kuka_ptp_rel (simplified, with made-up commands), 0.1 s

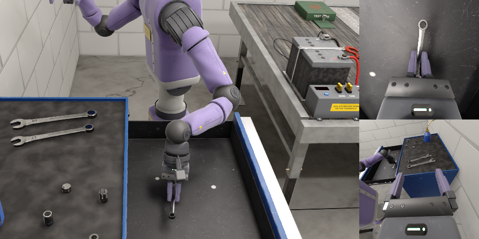R joints 39 28 10 120 -81 86 -21, 342 -96 1200, 29 94 -15, 96 -29 1, 68. L joints -29 37 42 100 34 -78 -137, 175 489 853, 14 32 -94, 92 -39 0, 10. Torso joints 408. Camera 484 1206 1631, -33 -76 -56, -93 36 6

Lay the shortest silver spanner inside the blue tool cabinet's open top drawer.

L: PTP_REL {A1 0.34, A2 -0.28, A3 0.19, A4 -0.03, A5 -0.22, A6 -0.28, A7 -0.40}
L: GRIP(49.6)
